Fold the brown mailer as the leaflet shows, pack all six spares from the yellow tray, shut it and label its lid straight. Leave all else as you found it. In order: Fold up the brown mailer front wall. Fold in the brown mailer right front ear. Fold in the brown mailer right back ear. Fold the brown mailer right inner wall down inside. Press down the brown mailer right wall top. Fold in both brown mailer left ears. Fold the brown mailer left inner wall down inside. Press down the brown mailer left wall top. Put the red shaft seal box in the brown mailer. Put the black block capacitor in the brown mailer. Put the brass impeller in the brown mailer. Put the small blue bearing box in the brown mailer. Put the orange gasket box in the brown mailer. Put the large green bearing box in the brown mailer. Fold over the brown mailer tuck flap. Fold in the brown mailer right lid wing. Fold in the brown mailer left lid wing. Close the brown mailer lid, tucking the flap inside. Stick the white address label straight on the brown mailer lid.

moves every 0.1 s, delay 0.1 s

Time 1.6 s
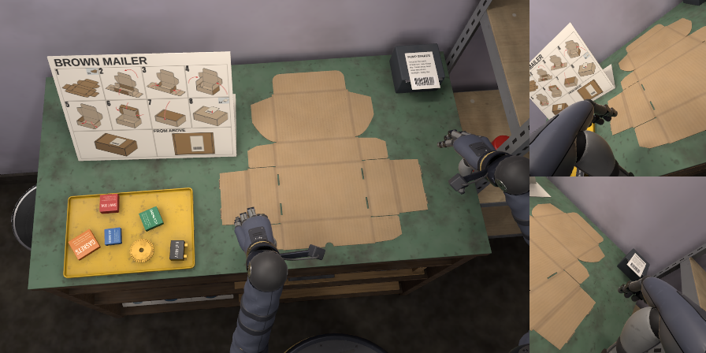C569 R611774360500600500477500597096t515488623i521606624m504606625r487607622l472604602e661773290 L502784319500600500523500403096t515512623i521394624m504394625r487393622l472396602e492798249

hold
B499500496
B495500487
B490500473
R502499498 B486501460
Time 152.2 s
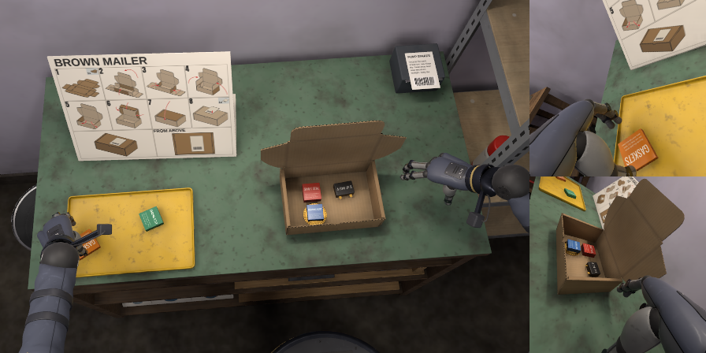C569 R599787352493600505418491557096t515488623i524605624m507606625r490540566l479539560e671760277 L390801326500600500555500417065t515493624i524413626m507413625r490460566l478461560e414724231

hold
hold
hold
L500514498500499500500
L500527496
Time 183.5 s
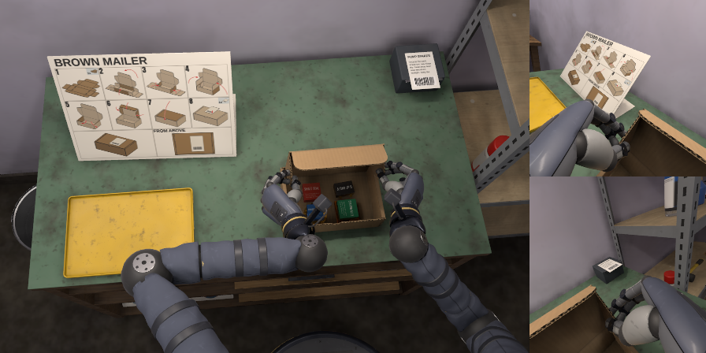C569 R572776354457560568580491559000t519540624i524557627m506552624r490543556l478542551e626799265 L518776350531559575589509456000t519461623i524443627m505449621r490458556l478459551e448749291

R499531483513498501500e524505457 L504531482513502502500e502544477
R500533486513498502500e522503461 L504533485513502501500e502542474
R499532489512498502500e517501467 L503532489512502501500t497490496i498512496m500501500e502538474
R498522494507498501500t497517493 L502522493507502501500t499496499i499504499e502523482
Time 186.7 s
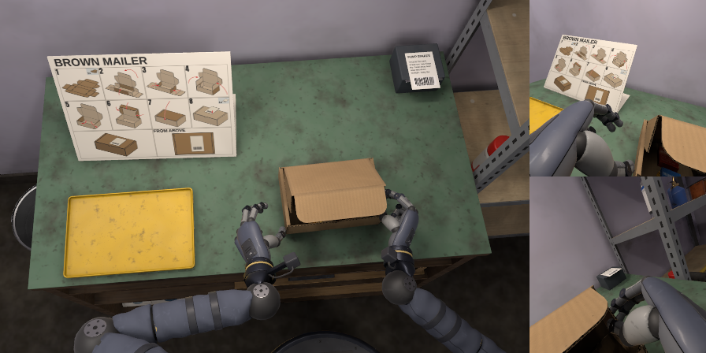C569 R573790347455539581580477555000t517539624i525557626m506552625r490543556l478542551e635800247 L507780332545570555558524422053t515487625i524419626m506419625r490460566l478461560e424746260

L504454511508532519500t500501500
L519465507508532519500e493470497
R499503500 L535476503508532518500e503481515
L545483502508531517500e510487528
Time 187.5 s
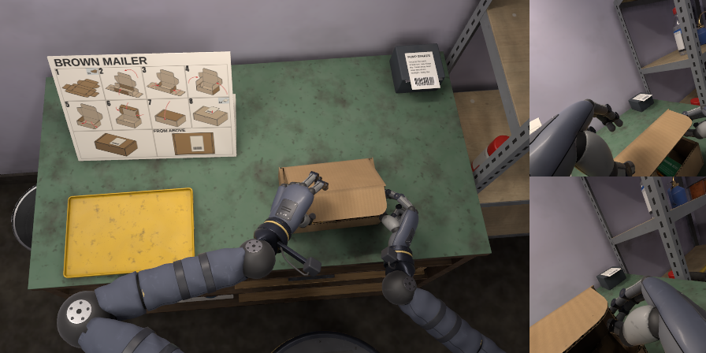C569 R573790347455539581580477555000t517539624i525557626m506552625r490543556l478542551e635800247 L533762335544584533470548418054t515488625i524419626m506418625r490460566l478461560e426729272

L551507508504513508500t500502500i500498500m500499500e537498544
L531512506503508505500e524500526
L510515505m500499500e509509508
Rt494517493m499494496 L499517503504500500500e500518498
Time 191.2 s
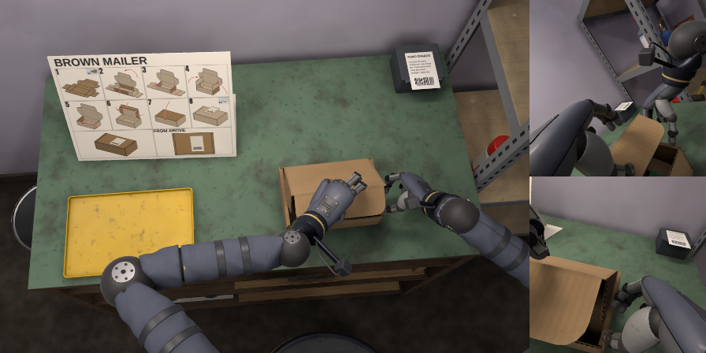C569 R577796348453588495500506600033t517522624i524570625m507570625r490540566l479539560e663770279 L550770339540584536453553429057t514489624i524417626m506417625r490460566l478461560e440736288

hold
Ri500501501 L498506507506500501500
Rt497501500 L497512512512499501500
L497517513511499501500
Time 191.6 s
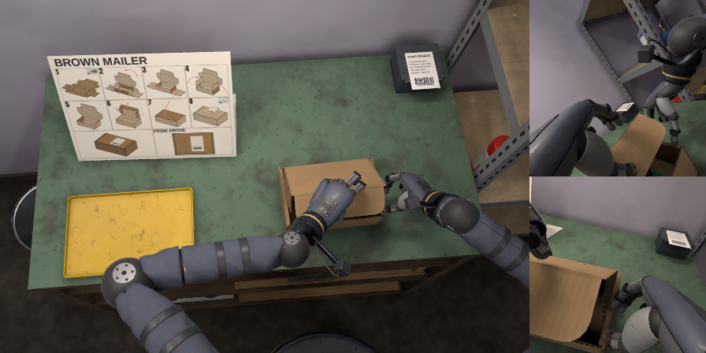C569 R577796348453588495500506600032t517523624i523570625m507570625r490540566l479539560e663770279 L550772341539582541453556432058t517490625i524417626m506417625r490460566l478461560e440737288

L498519511508500501500t498499499
Rt496501500 L499521505t497499499
Ri500502500 L499521500503500500500
Rt496502500 L500521497t496500500e502516494
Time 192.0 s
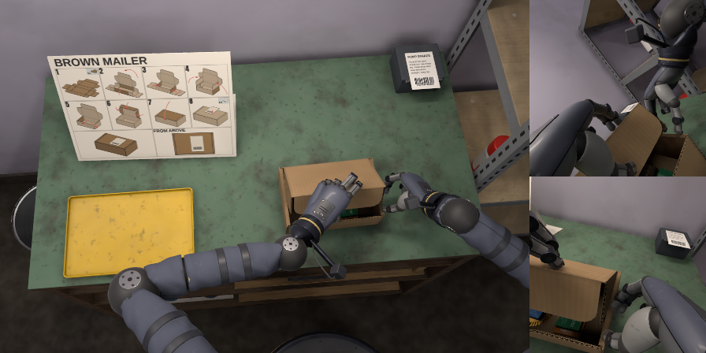C569 R577796348453588495500506600032t516523625i523570626m507570625r490540566l479539560e663770279 L549780343539578549452562438057t517489624i524416626m506417625r490460566l478461560e441748285

L500522497i500501500e502515494
Rt495501499 L500523497501499500500t496501500e502516494
Ri501501500 L500521497499499501500i500502500e503512496
L501513499490498506500t496500500e506489512
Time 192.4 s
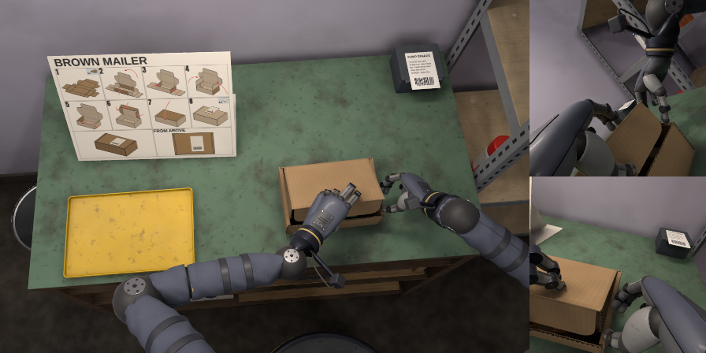C569 R577796348453588495500506600032t515524624i523571625m507570625r490540566l479539560e663770279 L550787341538578550453563438058t516490624i524416626m506417625r490460565l478461559e442753283

Rt497500500 L501504500480497512500t496499500e512462529
L502501499474496515500e518449536
L502503497473496516500t500499500i500503500
L501508497474498517500t502500500
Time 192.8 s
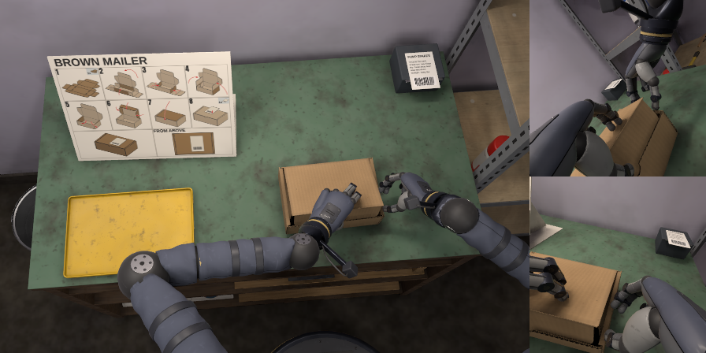C569 R577796348453588495500506600032t514524624i524570625m507570625r490540566l479539560e663770279 L550790339522594526448534422058t512490624i524415625m506417625r490460566l478461560e446741292

R498504500i500502501 L501512498476500516500i500504500
R497494500 L501514499480501513500t502500500
R498482503501500500500t498500501 L501512499485501510500
R511476521507502504500t501499500 L501493500492501505500
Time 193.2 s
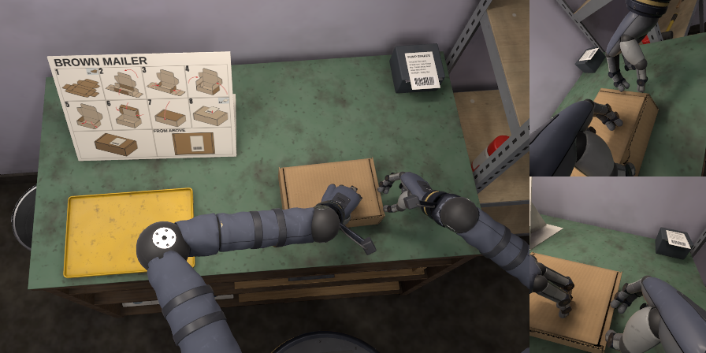C569 R576793349453588495500506600032t512524624i524572626m507570625r490540566l479539560e663769280 L549795337499600494445494417057t515489624i524419625m506416625r490460566l478461560e459726303

R527479541513505507500t503499500i500499500 L499473500497501501500t500497500i500504500m500503500e502477501
R535483551516508509500 L488472509502509498500t500489500i500505500m500511500e483481491
R536485552517508509500 L475482520505518495500i500505500
R530493550517506500500 L467490526505522494500t500496500i500505500m500505500
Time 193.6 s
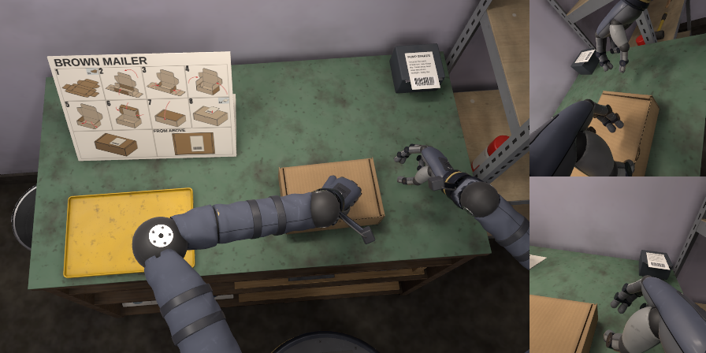C569 R589785369444581518510485598033t515523624i524571626m507570625r490540566l479539560e666767277 L545786341500600495434496425042t515481625i524424626m506426625r490460566l478461560e453719300

R524501547517505489500e492503509 L466490527505522493500t500497500i500504500m500503500
R520506544517504484500e488505513 L468490526506521493500t500496499i499503499m500503499r500500499
R520507543517504482500e484507513 L470490525507521494500t500499500i500501500m500501500r500500499e482523485
R520508543517504481500e480509514 L469490525506522494500t500496500i500503500m500502500l501500500e489531489
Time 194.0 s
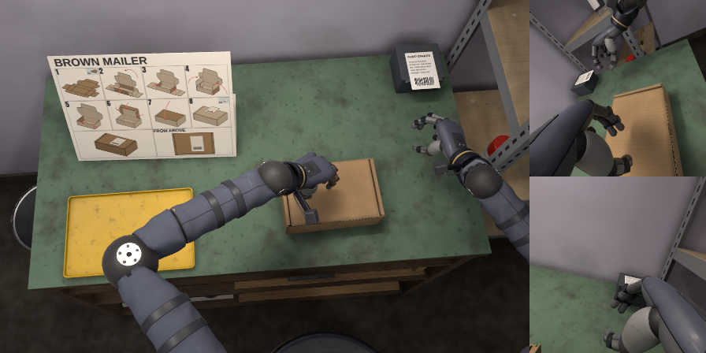C569 R600786390462583541510460591033t515523624i524571626m507570625r490540566l479539560e662768282 L531781353509600502414509450034t515478624i523428625m506429625r490460566l478461560e443724293

R520509545517504480500e477510514 L467491526506523494500t501490498i500506499m500505499r500500498l501500498
R520511546517504479500e473512515 L475494519505518495500t500501500i500499500m500499500r500500501l501500500
R521511546518505479500e467514515 L490497508i500497500r500500501
R515508533514503484500e472512511 L499499501501502499500m500497501
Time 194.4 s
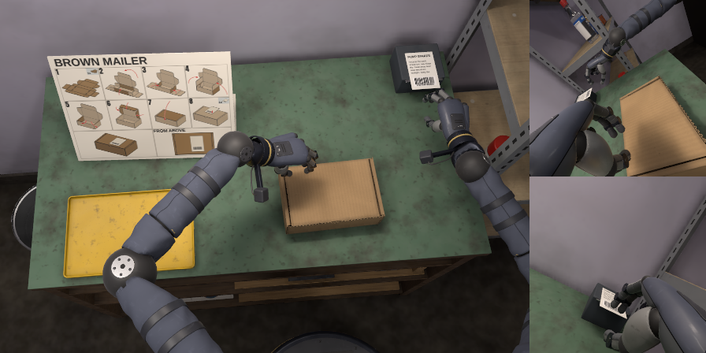C569 R610790410490577562499437578033t515523624i524571626m507570625r490540566l479539560e651772289 L521778361517598505406518472032t515476624i524429625m506429625r490460566l479461559e443732291

R506504514
R501501503502501498500
hold
hold
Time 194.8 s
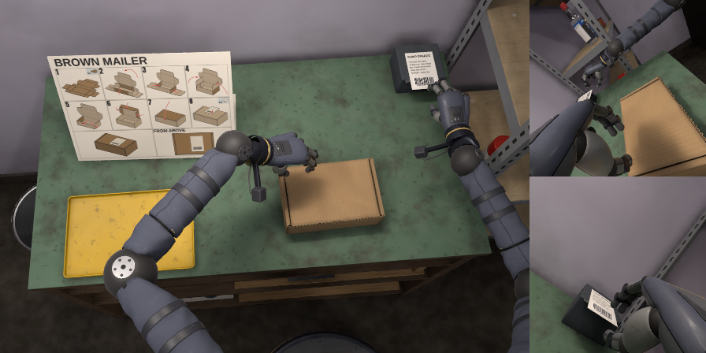C569 R612791414496574567495433574033t515523624i524571626m507570625r490540566l479539560e647774290 L522778360517598505406518473035t515478624i524428625m506428625r490460566l479461559e442732291

R499501500501500500500
R498504504507500501500e481518494
R499507508514500501500e459533490
R499511509517500501500
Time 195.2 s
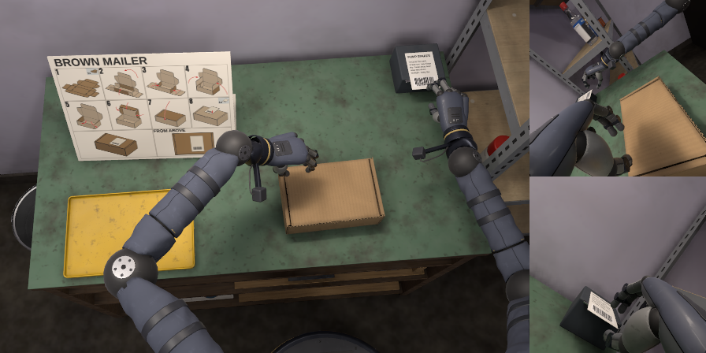C569 R612792416495567574496426567033t515523624i524571626m507570625r490540566l479539560e639781288 L522778360517598505406518473035t515479624i524428625m506428625r490460566l479461559e442732291

R501512510517501500500t500507500i500493499m500495500
R501515512515501500500t500510500
R498517514512500501500t500504500i500494500m500495500
R495510517507500501500t500504500i500496500m500495500
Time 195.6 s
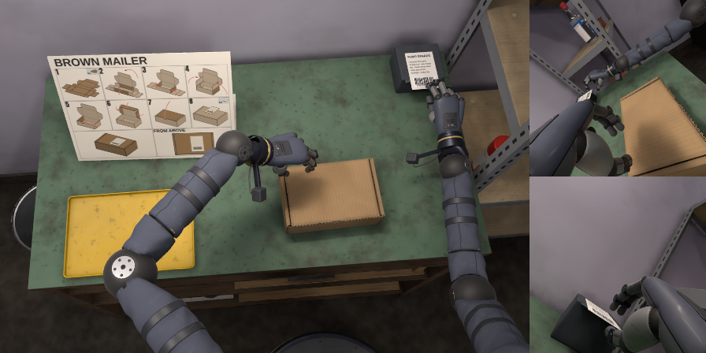C569 R612797422494549587497413549020t515530624i524564625m507565625r490540566l479539560e611786291 L522778360517598505406518473035t515479624i524428625m506428625r490460566l479461559e442732291

R496503517t500503500i500495500m500495500
R499499511501501500500i500495500m500495500
Rt500504500i500495500m500495500
Rt500504500i500495500m500495500
